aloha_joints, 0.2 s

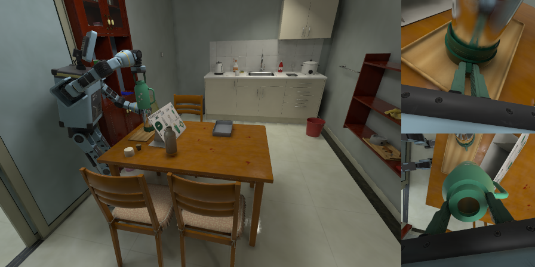R joints 130 21 -96 75 -65 101 -46, 494 -112 1260, 0 0 -100, 98 19 0, 64. L joints 38 21 -30 57 -83 70 -98, 480 131 774, 4 -88 -47, -100 -5 0, 11. Torso joints 504. Base. Camera 728 -1796 1564, 13 89 -44, 99 -16 -3
[0.664, 0.369, -0.527, 0.991, -1.446, 1.228, -1.702, 0.10, 2.266, 0.363, -1.679, 1.309, -1.131, 1.759, -0.802, 0.59, 0.504, 0.000, 0.000, 0.000]

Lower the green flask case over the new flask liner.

[0.663, 0.369, -0.527, 0.991, -1.446, 1.228, -1.704, 0.00, 2.249, 0.231, -1.651, 1.230, -1.129, 1.756, -0.821, 0.40, 0.504, 0.000, 0.000, 0.000]
